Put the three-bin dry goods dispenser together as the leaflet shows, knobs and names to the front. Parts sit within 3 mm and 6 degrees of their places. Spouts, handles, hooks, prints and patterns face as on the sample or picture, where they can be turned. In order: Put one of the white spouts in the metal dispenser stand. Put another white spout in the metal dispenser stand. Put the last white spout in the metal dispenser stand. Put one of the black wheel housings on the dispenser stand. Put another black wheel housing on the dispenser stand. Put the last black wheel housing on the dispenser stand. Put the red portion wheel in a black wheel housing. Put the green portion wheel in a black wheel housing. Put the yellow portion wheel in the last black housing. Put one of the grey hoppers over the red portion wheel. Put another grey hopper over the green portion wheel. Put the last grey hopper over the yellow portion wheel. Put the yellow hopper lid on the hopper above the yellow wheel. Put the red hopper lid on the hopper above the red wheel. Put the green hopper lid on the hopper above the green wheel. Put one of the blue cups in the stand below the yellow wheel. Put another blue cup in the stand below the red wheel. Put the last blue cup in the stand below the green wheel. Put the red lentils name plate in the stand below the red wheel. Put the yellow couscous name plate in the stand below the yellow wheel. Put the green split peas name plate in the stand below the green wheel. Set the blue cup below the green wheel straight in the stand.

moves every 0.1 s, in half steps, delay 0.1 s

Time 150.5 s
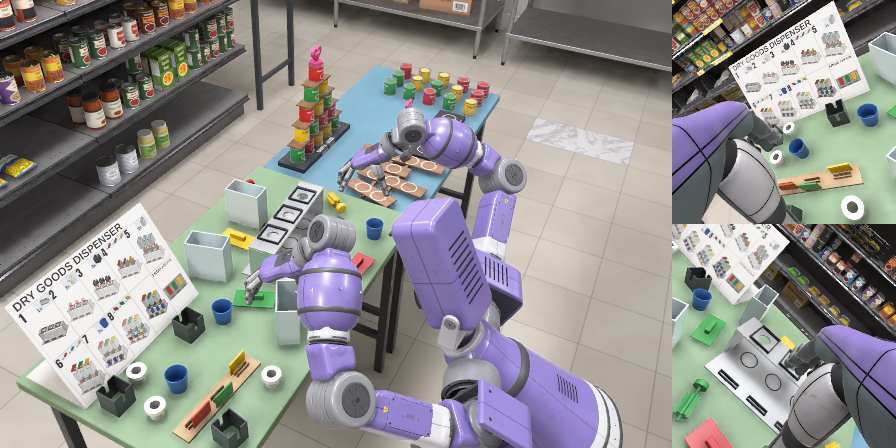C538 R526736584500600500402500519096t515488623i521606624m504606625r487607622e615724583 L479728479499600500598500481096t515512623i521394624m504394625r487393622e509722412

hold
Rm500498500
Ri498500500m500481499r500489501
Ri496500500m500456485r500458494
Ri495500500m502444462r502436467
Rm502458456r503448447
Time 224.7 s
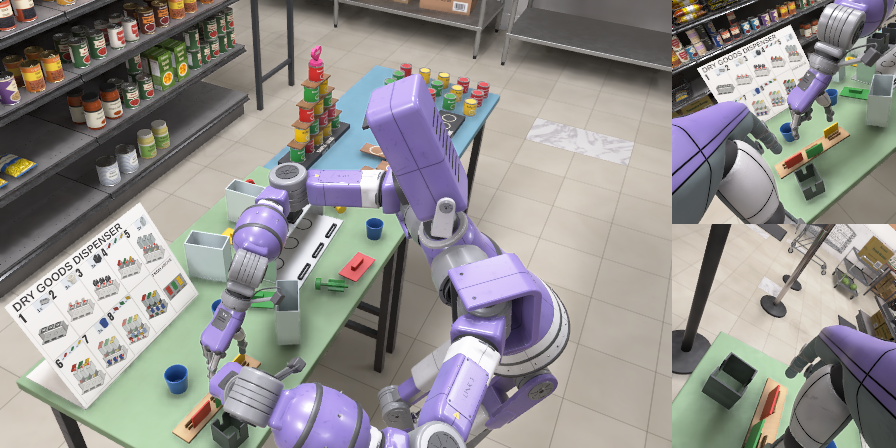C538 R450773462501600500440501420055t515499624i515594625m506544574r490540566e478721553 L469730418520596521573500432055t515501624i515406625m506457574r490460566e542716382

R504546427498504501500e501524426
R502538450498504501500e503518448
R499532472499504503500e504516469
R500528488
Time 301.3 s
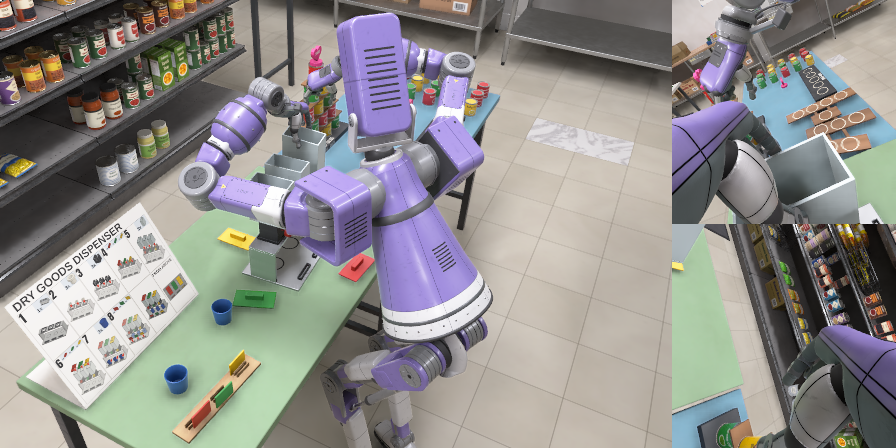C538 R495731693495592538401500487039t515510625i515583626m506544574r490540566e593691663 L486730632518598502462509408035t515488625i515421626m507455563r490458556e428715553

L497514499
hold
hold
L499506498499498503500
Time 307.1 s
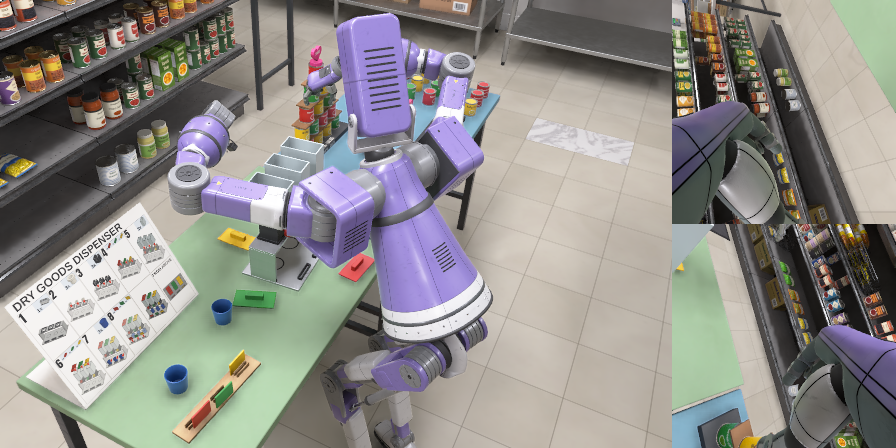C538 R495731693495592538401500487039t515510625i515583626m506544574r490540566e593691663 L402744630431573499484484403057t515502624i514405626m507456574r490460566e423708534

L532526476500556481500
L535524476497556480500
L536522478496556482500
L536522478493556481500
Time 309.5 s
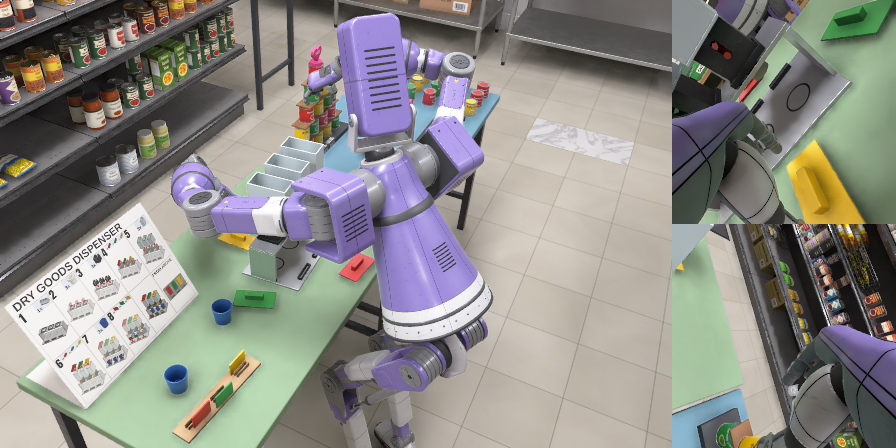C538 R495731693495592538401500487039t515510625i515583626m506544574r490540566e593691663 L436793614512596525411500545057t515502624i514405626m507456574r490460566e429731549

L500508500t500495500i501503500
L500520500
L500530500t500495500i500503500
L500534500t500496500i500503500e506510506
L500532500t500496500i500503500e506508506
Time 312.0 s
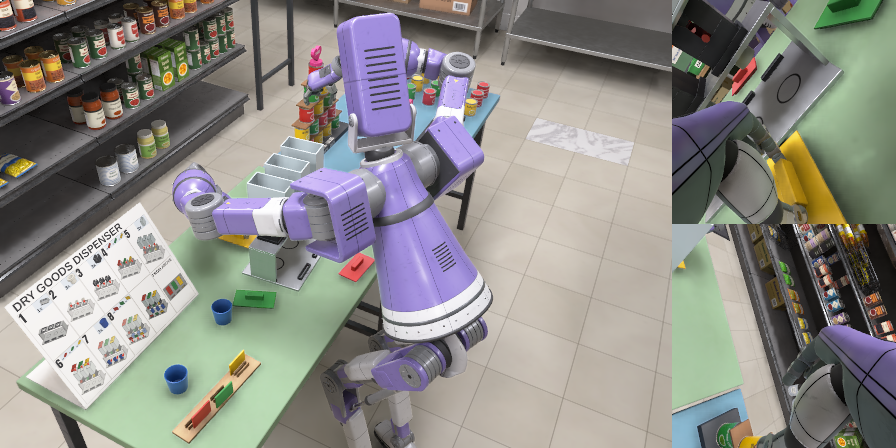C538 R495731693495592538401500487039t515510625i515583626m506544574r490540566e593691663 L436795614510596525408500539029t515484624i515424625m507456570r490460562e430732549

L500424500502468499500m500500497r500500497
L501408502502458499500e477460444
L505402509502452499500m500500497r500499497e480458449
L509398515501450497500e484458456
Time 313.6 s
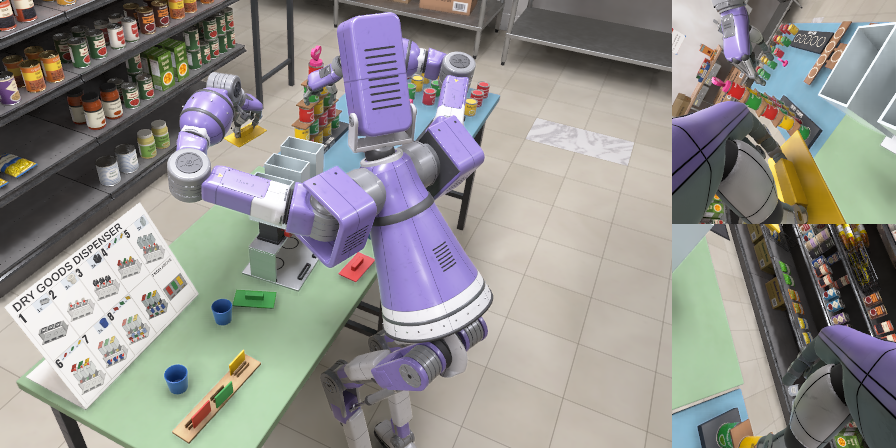C538 R495731693495592538401500487039t515510625i515583626m506544574r490540566e593690663 L445721637475594521441503419029t515484624i515425625m507455563r490457555e426694539

L503490505500494500500
L501496502
hold
hold
B499498501
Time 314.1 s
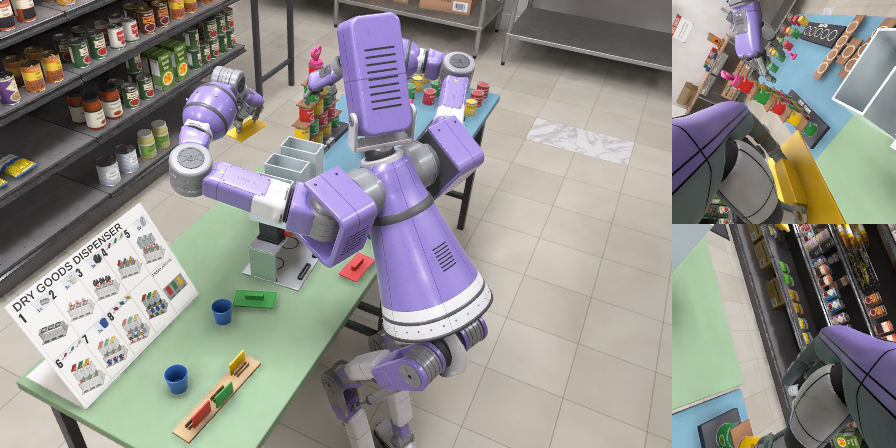C538 R495731693495592538401500487039t515510625i515583626m506544574r490540566e593690663 L445720638474594521443503418029t515484624i515425625m507455563r490457555e426693540

B495495505
B491490511
B486484516
B482478521
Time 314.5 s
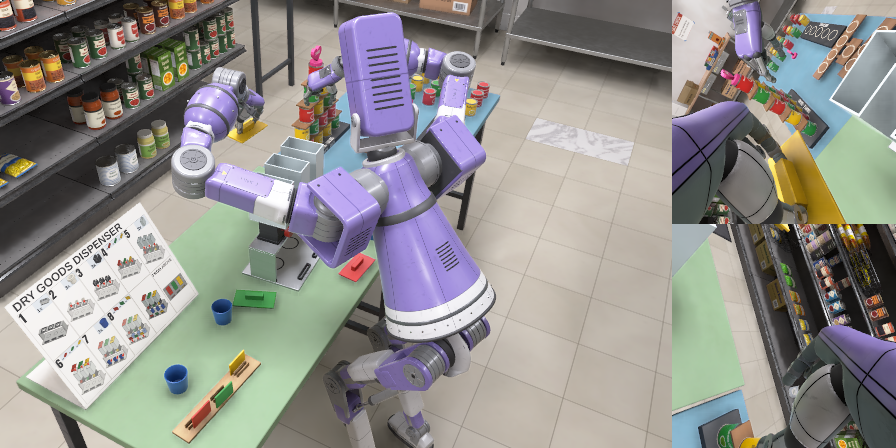C538 R496731692494592538401500485039t515510625i515583626m506544574r490540566e595690665 L447720635474594520445503417029t515484624i515425625m507455563r490457555e432693536

B478474526
B475470530
B473467532
B472466534
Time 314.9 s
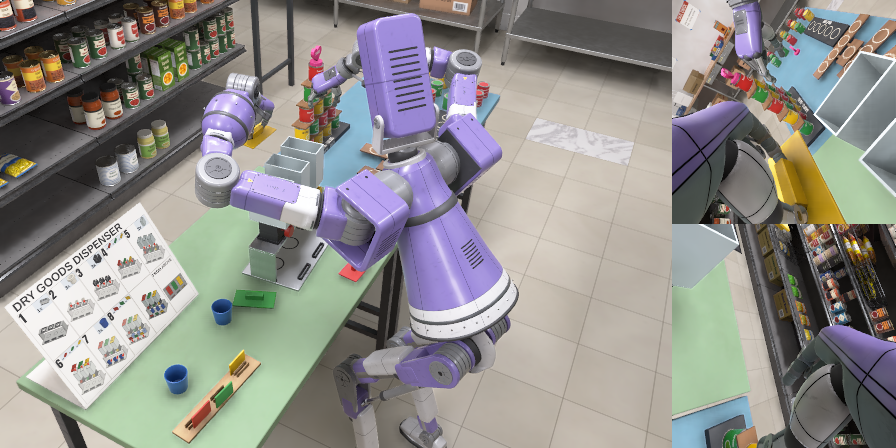C538 R499731688491592537403500477039t515510625i515583626m506544574r490540566e601690669 L455720627472594518452503412029t515484624i515425625m507455563r490457555e450693527

B471465535
B470463536
B470463536
B472466534
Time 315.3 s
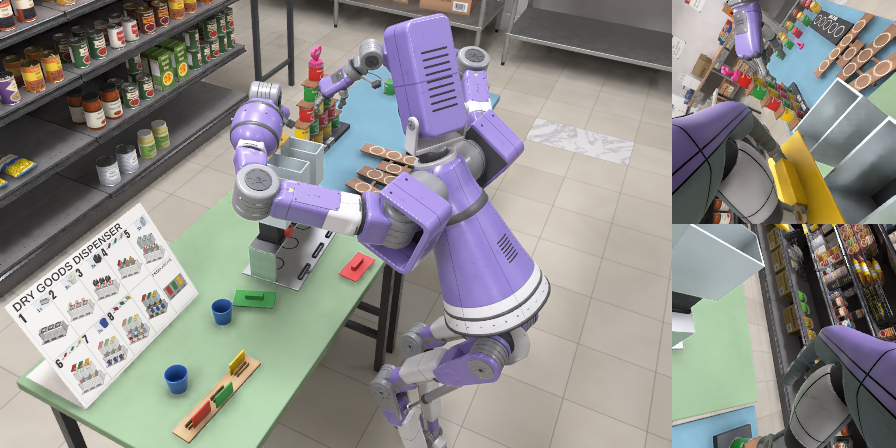C538 R506731683487592536406500465039t515510625i515583626m506544574r490540566e607690676 L469720617470594515463503407029t515484624i515425625m507455563r490457555e473693518

B474469531
B476471529
B480476525
B483480520
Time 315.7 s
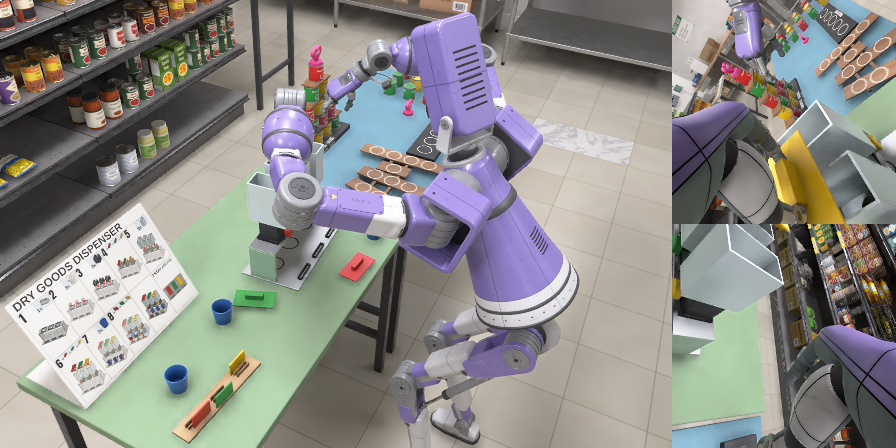C538 R510731680484592535410500457039t515510625i515583626m506544574r490540566e612690681 L479720612469594512471503404029t515484624i515425625m507455563r490457555e492693512

B487485515
B492491509
B497496504
hold
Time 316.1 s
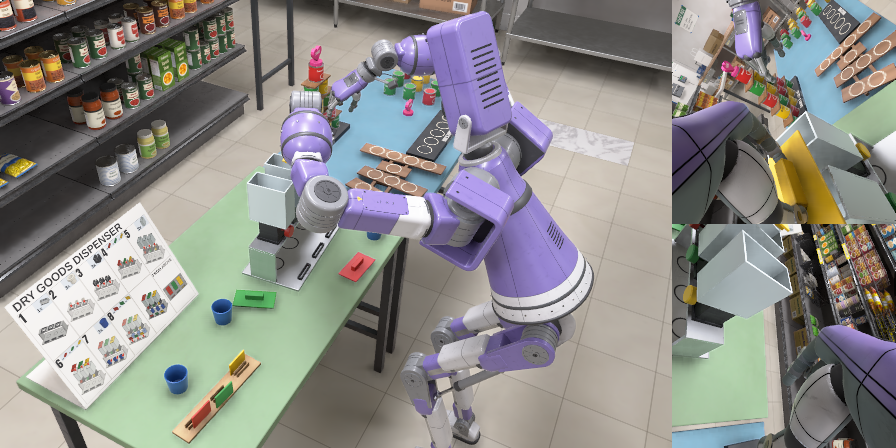C538 R512731678482592534411500454039t515510625i515583626m506544574r490540566e614690684 L484720609469594511475503403029t515484624i515425625m507455563r490457555e500693511

hold
hold
hold
L500498504500494500500
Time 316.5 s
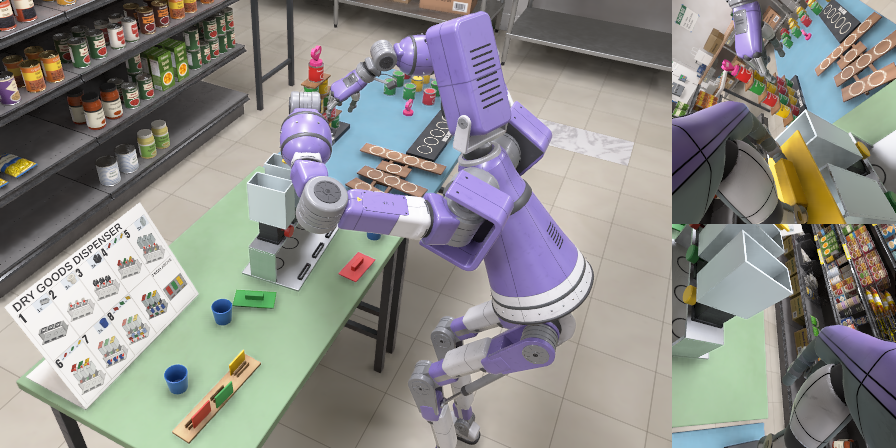C538 R511731678482592534411500454039t515510625i515583626m506544574r490540566e613691684 L483720609469594511475503403029t515484624i515425625m507455563r490457555e499693511

L500496512500488500500
L501492521501478502500
L502490529501468502500
L504486540501458502500
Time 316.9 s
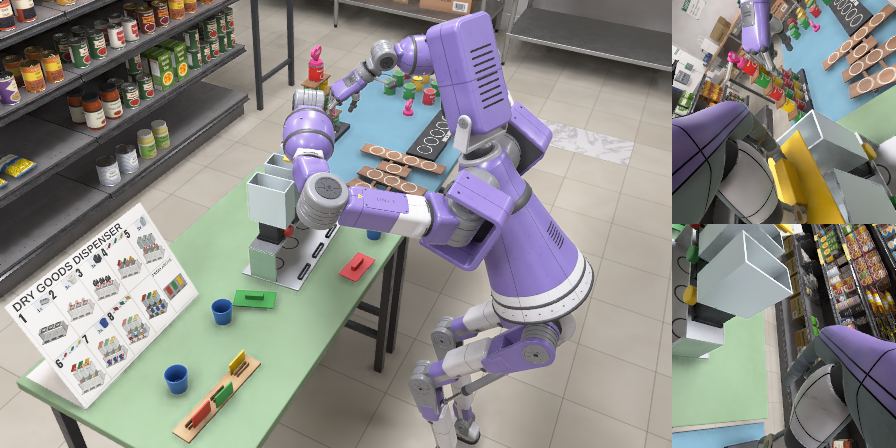C538 R511731678482592534411500454039t515510625i515583626m506544574r490540566e613690684 L483719612467594507487503401029t515484624i515425625m507455563r490457555e500690515

L503482547501450502500
L502480553502444503500e518450574
L502482553502444503500e523452580
L504482552501444502500e529458588
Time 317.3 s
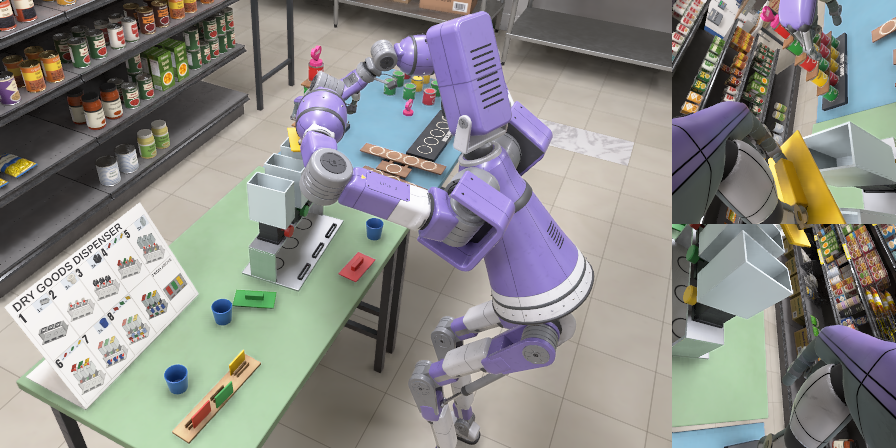C538 R512731678482592534411500454039t515510625i515583626m506544574r490540566e613691684 L484715624466594492531504405029t515484624i515425625m507455563r490457555e503680530

L503484550499442503500
L502492546500442504500
L502504537499444503500
L500518526499444503500
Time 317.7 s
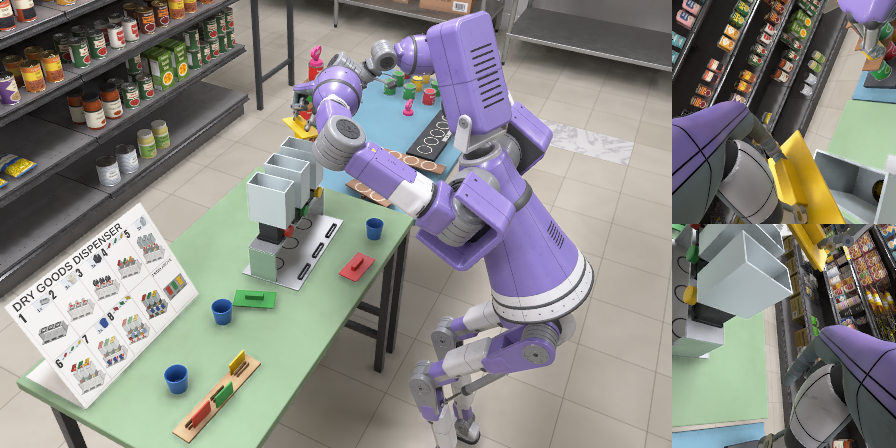C538 R512731678482592534411500454039t515510625i515583626m506544574r490540566e614690684 L484713632470593480564504423029t515484624i515425625m507455563r490457555e511675550

L498532515499446503500
L500540507499454503500e528510556
L499538503499464503500
L500530500498476501500
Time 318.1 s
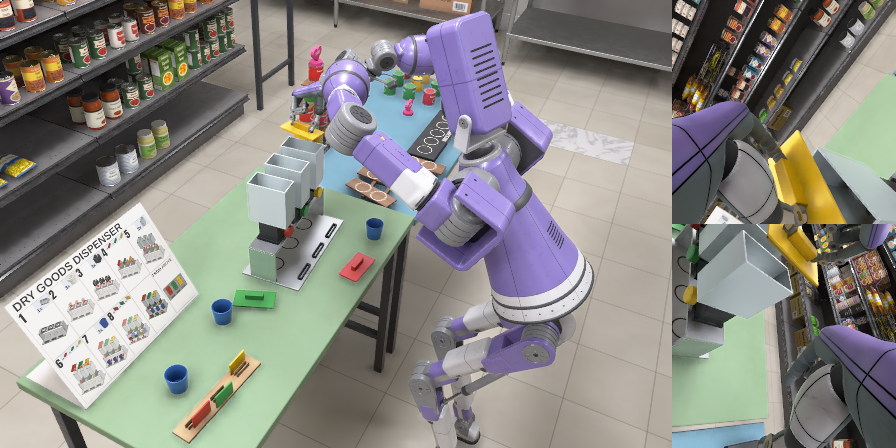C538 R512731678482592534411500454039t515510625i515583626m506544574r490540566e613691684 L484720634479592469589505455029t515484624i515425625m507455563r490457555e516677563

L500524500500486500500e499522517
L500514500
hold
L500500500
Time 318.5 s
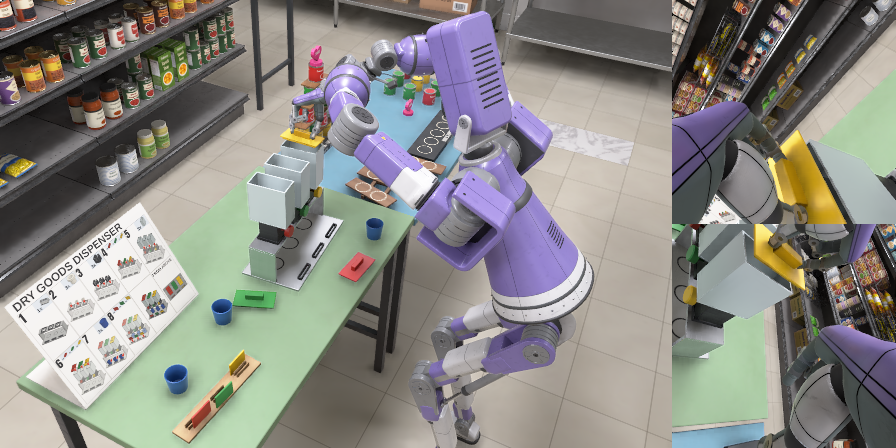C538 R511731678482592534411500454039t515510625i515583626m506544574r490540566e614690684 L484724634481593467592506461029t515484624i515425625m507455563r490457555e516680565

hold
hold
L499506498500496500500
L496512498500494500500e496514500
L496512498e491520501
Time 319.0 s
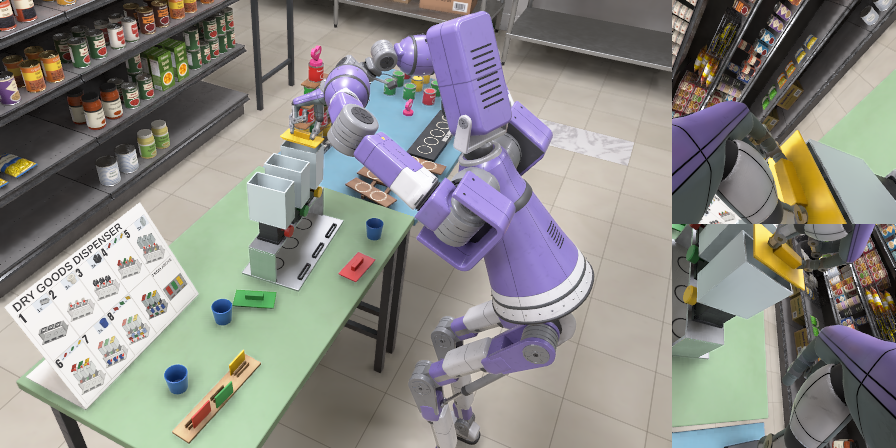C538 R512731678482592534411500454039t515510625i515583626m506544574r490540566e614690684 L484725634481593467593506463029t515484624i515425625m507455563r490457555e516682565

L499510498e491518501
L503506501e496512500
L507504503e498512504
L509502504
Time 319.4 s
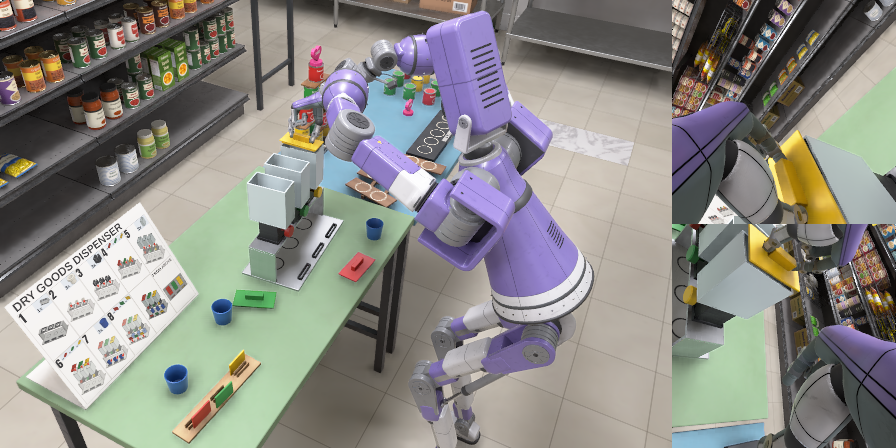C538 R512731678482592534411500454039t515510625i515583626m506544574r490540566e614691684 L484727634481593467593506463029t515484624i515425625m507455563r490457555e514685566

L506502501501500497500
L502504499503500493500
L495506496508498490500
L492508495511498488500
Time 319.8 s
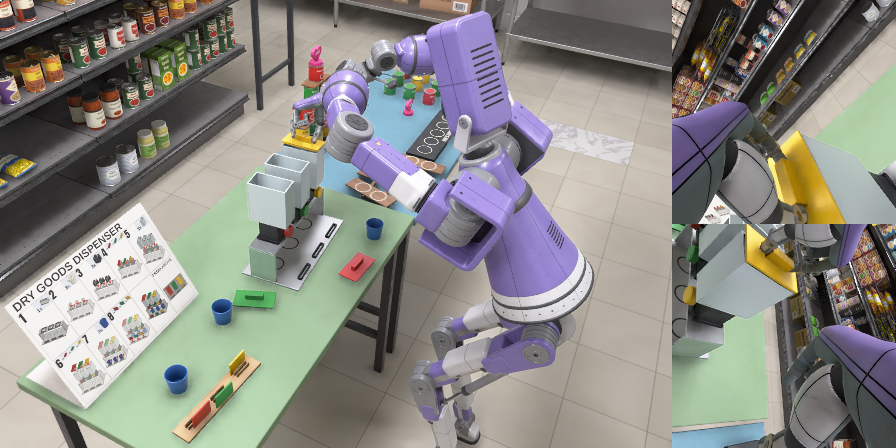C538 R512731678482592534411500454039t515510625i515583626m506544574r490540566e614690684 L485727634484594469593503464029t515484624i515425625m507455563r490457555e513686564

L492512495510500489500
L495516496507500493500
L499520498
L500524500
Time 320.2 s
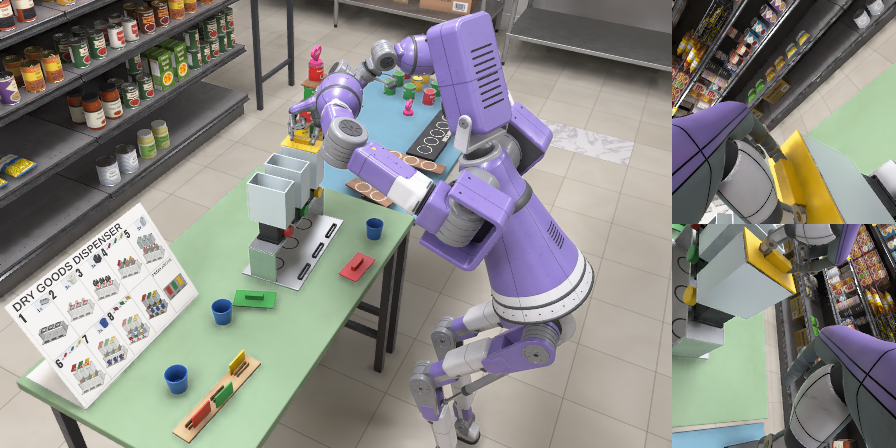C538 R512731678482592534411500454039t515510625i515583626m506544574r490540566e614690684 L484729634490596475593500464029t514484624i515425625m507455563r490457555e511687561

L500526500
hold
hold
L497516499t502489499i501511499
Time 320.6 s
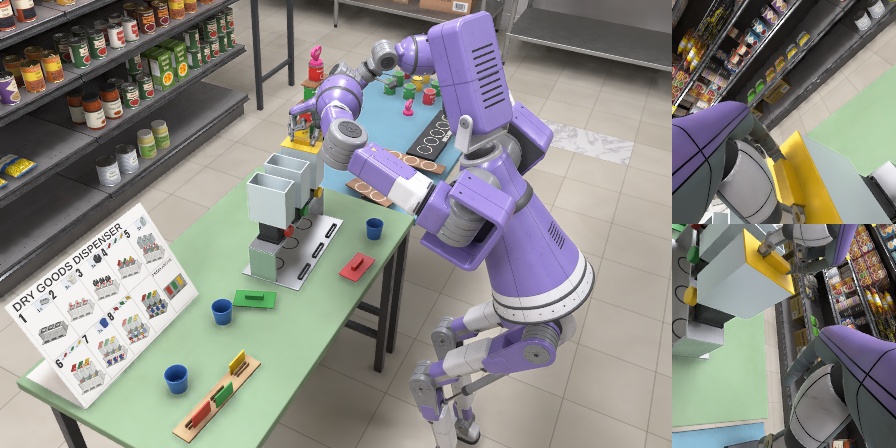C538 R512731678482592534411500454039t515510625i515583626m506544574r490540566e614690684 L484729634490597476594501465029t513484624i514424625m507455563r490457555e511688561

L497508499t501496500i501504500
L499506498497502499500t500501500i500499500
L499504498t500501500i500498500
L500502500t500502500i500498500
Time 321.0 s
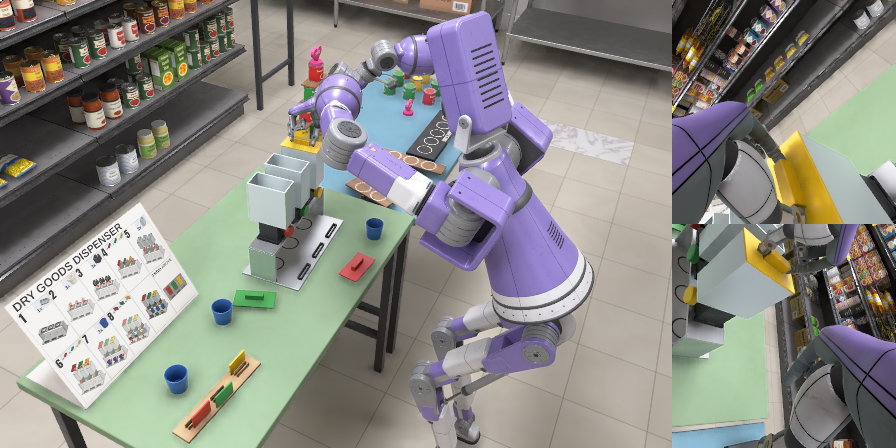C538 R512731678482592534411500454039t515510625i515583626m506544574r490540566e614691684 L484729634490596475593500464031t513486624i514424625m507455563r490457555e511688561

L500498500t500502500i500497500
L500490500t500505500i500493500m500500502r500501502
L500478500500502500500t501510500i501488500m500501506r500501505
L500458500502506499500t501510500i500489500m500502507r500503506
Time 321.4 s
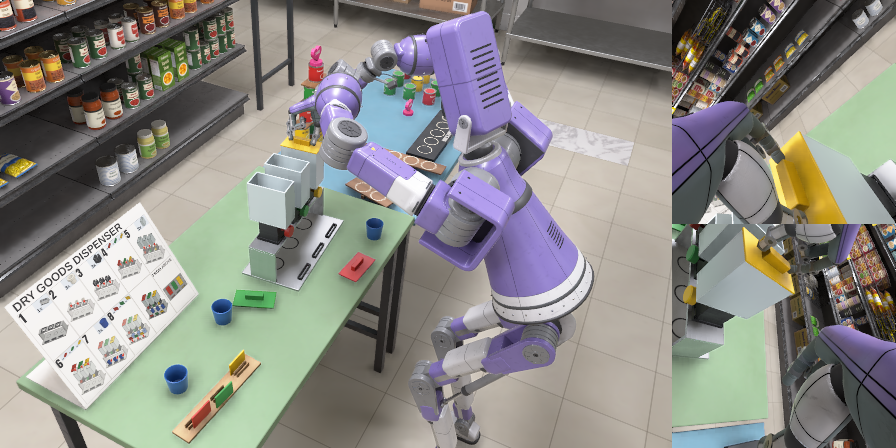C538 R512731678482592534411500454039t515510625i515583626m506544574r490540566e614690684 L484726634490596475593500463043t514493624i515414625m507456566r490458559e511687561

L501444497502512499500t501507500m500501507r500502507e505468485
L505448492502518499500t501503500i500497500m500500506r500501505
L515462486503524498500r500500504
L533480466505532497500
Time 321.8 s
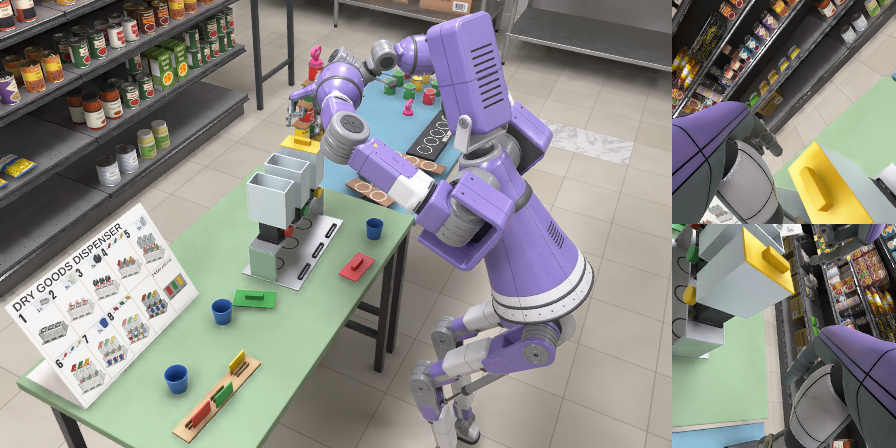C538 R512731678482592534411500454039t515510625i515583626m506544574r490540566e614690684 L485716632488597478587500451050t515498624i515409625m507457573r490460565e510681556

L551496445505540497500
L567512430507546496500
L575526423506548494500e465520394
L574542421505550492500e471532396
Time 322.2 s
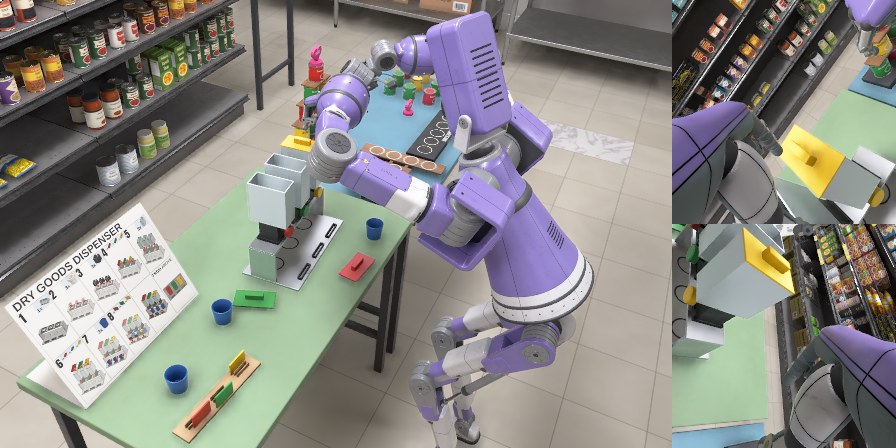C538 R512731678482592534411500454039t515510625i515583626m506544574r490540566e614691684 L499718619484598487566501425050t515498624i515409625m507456574r490460566e502683535

L568554427502550492500e477542402
L558568434502550492500
L549580439501550490500
L542592443501550490500
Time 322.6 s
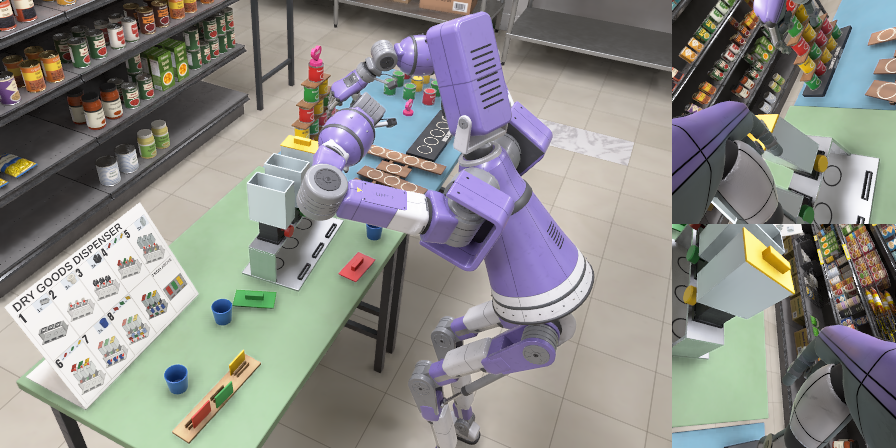C538 R512731678482592534411500454039t515510625i515583626m506544574r490540566e614691684 L514735603486599496529500404050t515498624i515409625m507456574r490460566e499695514

L536600447501550490500
L530608453501550490500e509572424
L523610457499548491500e514562435
L520612460497548492500e516556446
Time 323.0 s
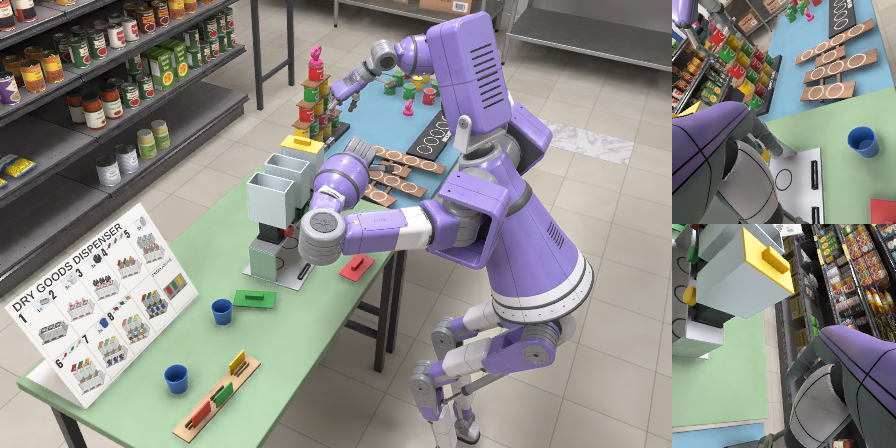C538 R512731678482592534411500454039t515510625i515583626m506544574r490540566e614691684 L520755594491600500496500400050t515498624i515409625m507456574r490460566e500710499

L519612462497550492500
L518608468497548492500
L517606471497546492500
L511596479499540494500
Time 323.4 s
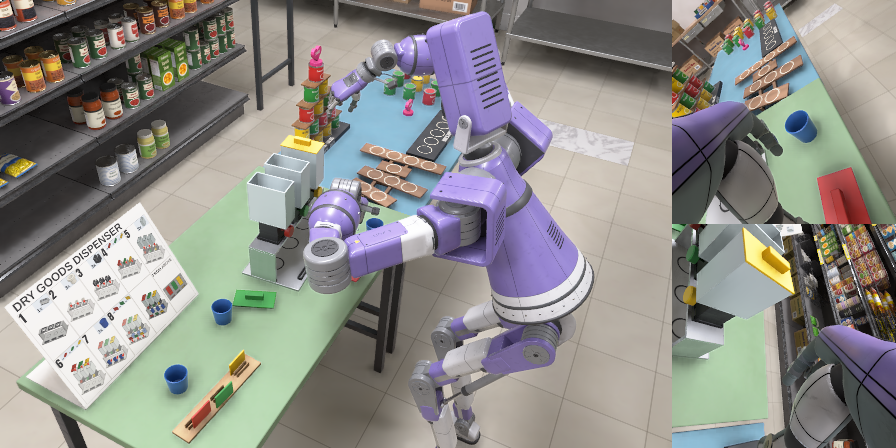C538 R512731678482592534411500454039t515510625i515583626m506544574r490540566e614691684 L525782586499600501457500409050t515498624i515409625m507456574r490460566e503722493

L504578491498530497500
L501554497499520498500
L500532500500510500500e497508511
L500514500
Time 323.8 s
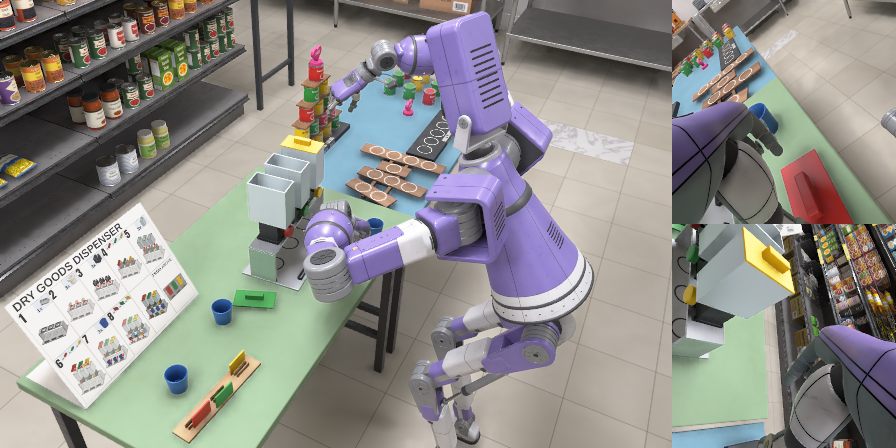C538 R512731678482592534411500454039t515510625i515583626m506544574r490540566e614691684 L525792585500600500447500415050t515498624i515409625m507456574r490460566e503727495

L500504500
hold
hold
L501508502t500497500i500505500
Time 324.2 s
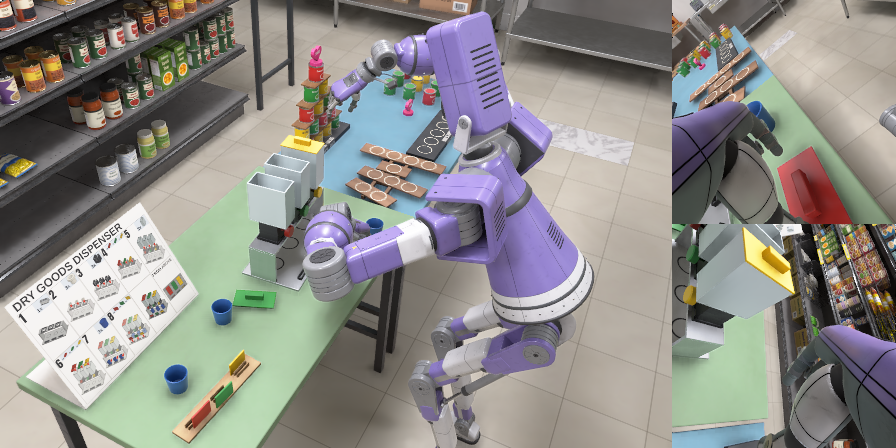C538 R512731678482592534411500454039t515510625i515583626m506544574r490540566e614691684 L525793585500600500447500415050t515498624i515409625m507456574r490460566e503727495

L503520501t500495500i500507500
L502530499t500495500i500507500
L502534499t500495500i500507500
L502530499t500495500i500506500
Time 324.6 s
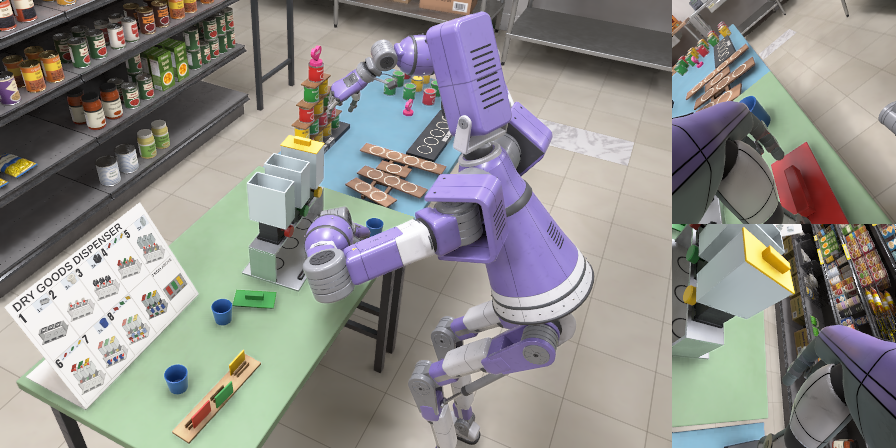C538 R512731678482592534411500454039t515510625i515583626m506544574r490540566e614691684 L526799585500600500447500415041t515493624i515417625m507456574r490460566e504730496

L500522500t500495500i500506500
L500512500t500496500i500505500
Lt500496500i500505500
Lt500496500i500505500
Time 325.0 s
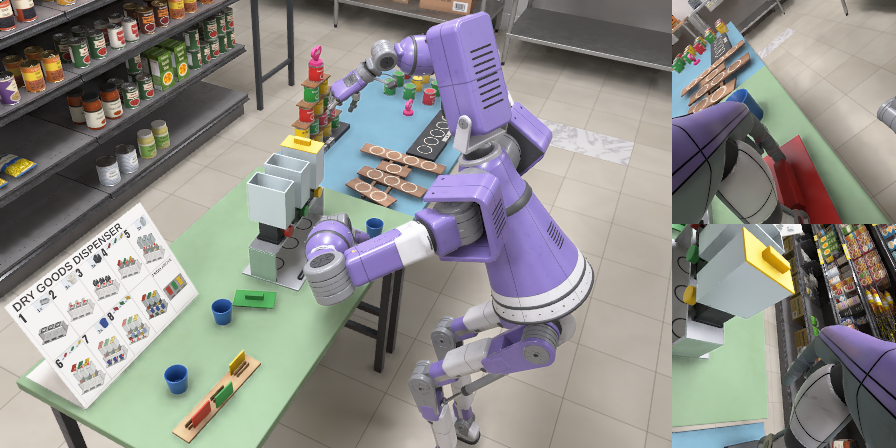C538 R512731678482592534411500454039t515510625i515583626m506544574r490540566e614691684 L526802585500600500447500415032t515487624i515424625m507456574r490460566e504732496

Lt500496500
Lt501497500
Lt501492499i501507499m500500498r500500498
Lt501486498i502513498m500500497r500500497
Li502514498m500500497
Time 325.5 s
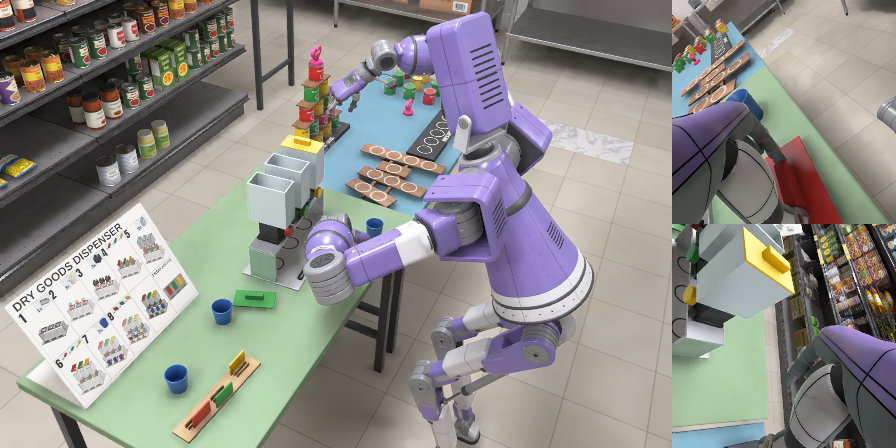C538 R512731678482592534411500454039t515510625i515583626m506544574r490540566e614691684 L526802585500600500447500415030t515486624i515425625m507456573r490460565e504732496

L500498500t501485498i502516497m500500497r500500497
L500490500t500485498m500500497r500500497
L498480501500496500500m500500497
L498462501500490500500m500500497r500499497
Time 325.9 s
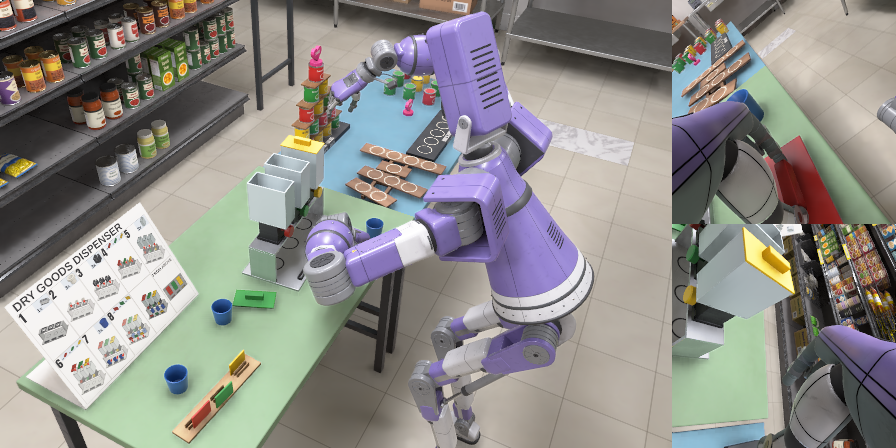C538 R512731678482592534411500454039t515510625i515583626m506544574r490540566e614691684 L525799585499600500448500415029t515485624i515426625m507456568r490460561e504731496

L500442500500484500500
L502418499503474501500t501485498m500500497r500499497
L500396500503462501500e503452475
L498386501501456502500e501448478
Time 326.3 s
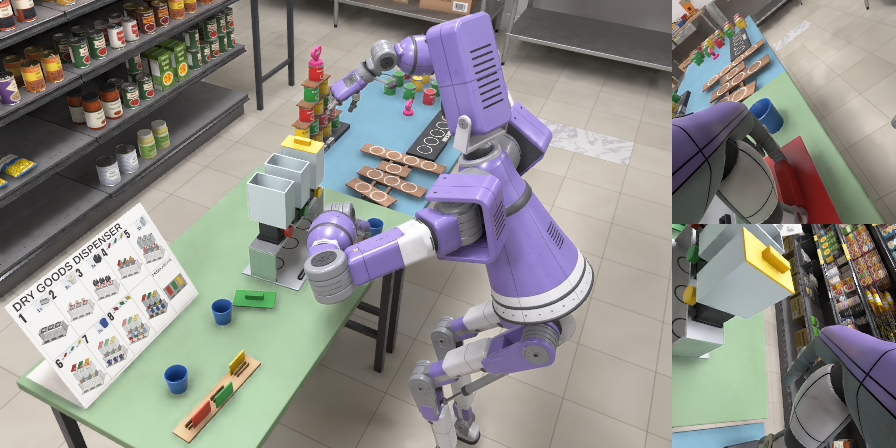C538 R511731678482592534411500454039t515510625i515583626m506544574r490540566e614691684 L525785585499600501462501408029t515485624i515426625m507456566r490459558e504723491

L496382500501456502500m500499498r500499499e501450483
L486378500502454503500e500448486
L478382499501452502500e499442494
L471384499501452502500
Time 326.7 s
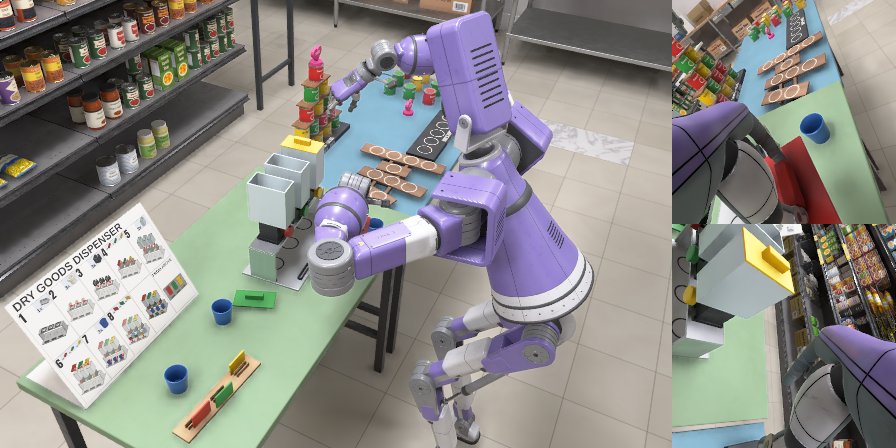C538 R512731678482592534411500454039t515510625i515583626m506544574r490540566e614690684 L523759585496600502495501400030t515485624i515426625m507455563r490458556e505711488

L464388499501454502500
L454390498501452502500
L445394499502452503500
L433404502500452504500
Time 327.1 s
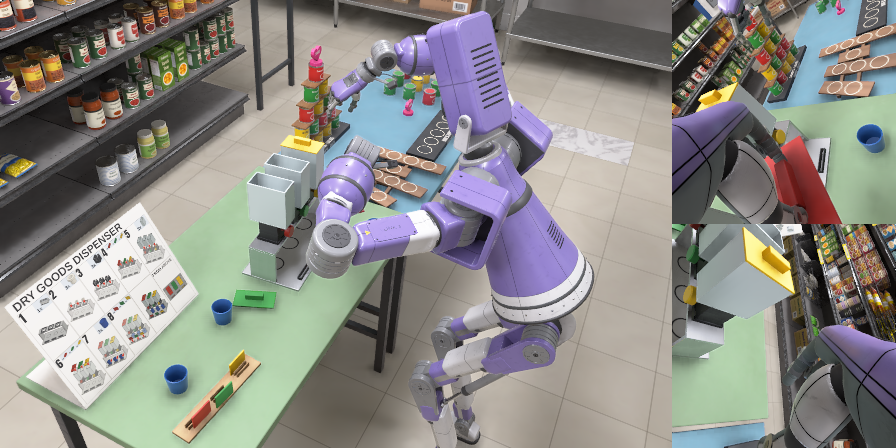C538 R512731678482592534411500454039t515510625i515583626m506544574r490540566e614690684 L512731585493600501536503407030t515485624i515426625m507455563r490458556e504700490

L425420504499452503500e498452527
L410440506499450503500e497460530
L397460508499448506500t502485498r500499499e493474535
L390484509499450506500e490486541
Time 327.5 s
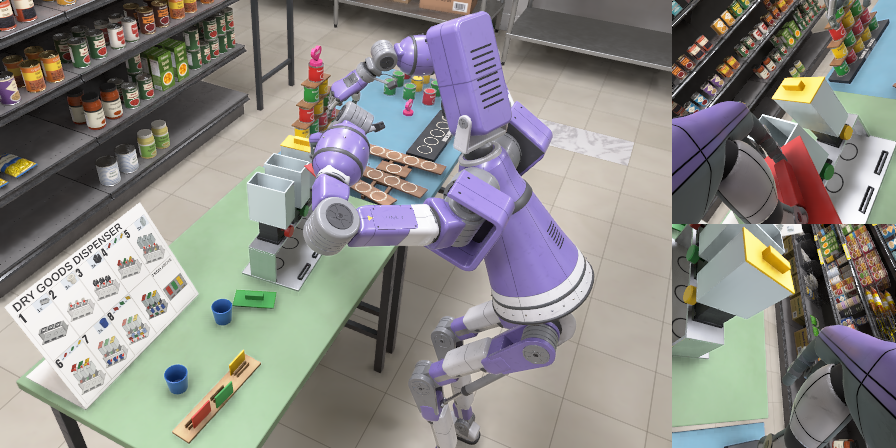C538 R512731678482592534411500454039t515510625i515583626m506544574r490540566e614691684 L493717585492600497568504427030t515485624i515426625m507455563r490457556e503692497

L385500512498452504500e489492542
L395512513498460504500
L410516511498464504500
L434518508498472504500
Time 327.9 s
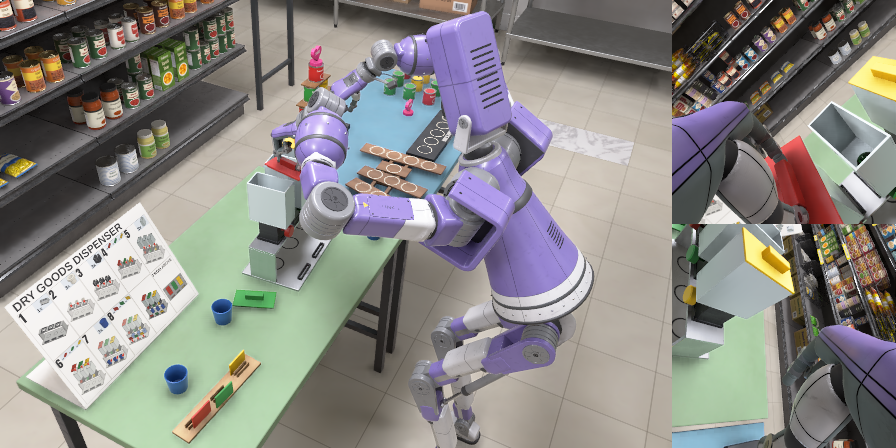C538 R511731678482592534411500454039t515510625i515583626m506544574r490540566e614690684 L472718587492599494586504449030t515485624i515426625m507455563r490457556e501691506

L460520504499482503500
L480524503499490503500
L494526501499494503500
L500518500
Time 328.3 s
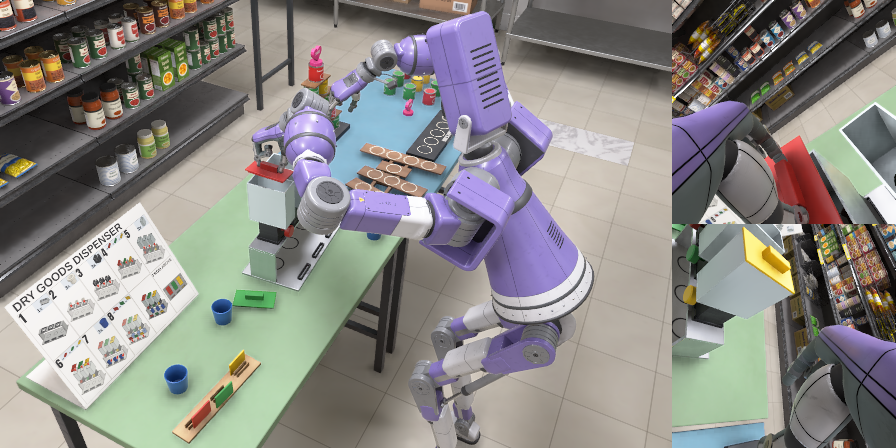C538 R512731678482592534411500454039t515510625i515583626m506544574r490540566e614691684 L464722588491599492592505461030t515485624i515426625m507455563r490457556e500693509

hold
hold
hold
L501506502500498500500
